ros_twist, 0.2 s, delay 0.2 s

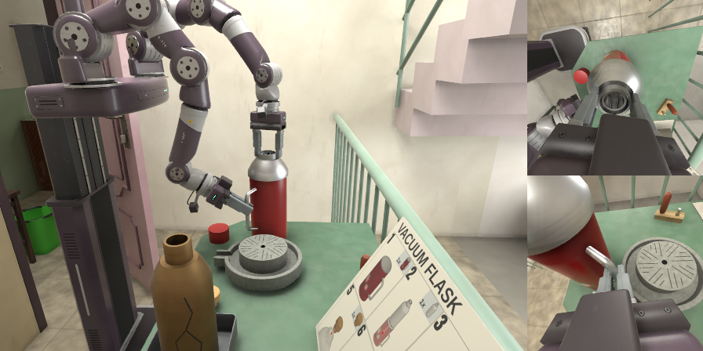R 426 -147 132, 81 10 -57, 12 -99 0, 11. L 488 -66 278, -2 -2 -100, 94 -35 -1, 57. Base. Camera 520 -1014 539, -5 94 -33, 100 4 -2

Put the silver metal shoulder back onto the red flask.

right_twist: {linear: {x: 0.000, y: 0.000, z: 0.000}, angular: {x: 0.00, y: 0.00, z: 0.00}}
right_gripper: {position: 0.000}
left_twist: {linear: {x: 0.004, y: -0.008, z: -0.001}, angular: {x: -0.03, y: 0.04, z: -1.93}}
left_gripper: {position: 0.047}
cmd_vel: {linear: {x: 0.000, y: 0.000}, angular: {z: 0.00}}
